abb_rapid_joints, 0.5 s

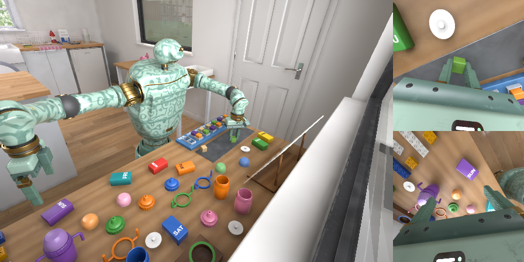R joints 147 78 -113 50 -148 138 -145, 417 -709 983, 1 0 -100, -87 49 0, 110. L joints 94 19 -72 82 122 -127 65, 590 89 845, 1 0 -100, -64 -77 0, 27. Torso joints 178. Base. Camera 991 -730 1411, -54 66 -51, 76 65 4
T_ROB_R: MoveAbsJ [147.3,78.5,-112.7,49.5,-148.1,138.3,-145.0], vmax, fine, tool0;
T_ROB_R: g_MoveTo 110.0;
T_ROB_L: MoveAbsJ [94.4,19.4,-71.9,82.3,121.5,-127.2,65.2], vmax, fine, tool0;
T_ROB_L: g_MoveTo 27.0;
Set_torso [178.3];
Set_base [0.0,0.0,0.0];

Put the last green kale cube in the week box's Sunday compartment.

T_ROB_R: MoveAbsJ [147.0,78.5,-112.6,49.5,-147.7,138.0,-144.8], vmax, fine, tool0;
T_ROB_L: MoveAbsJ [103.9,15.8,-80.3,94.6,130.7,-123.1,95.0], vmax, fine, tool0;
T_ROB_L: g_MoveTo 21.0;
Set_torso [179.4];
Set_base [-0.2,0.0,0.0];
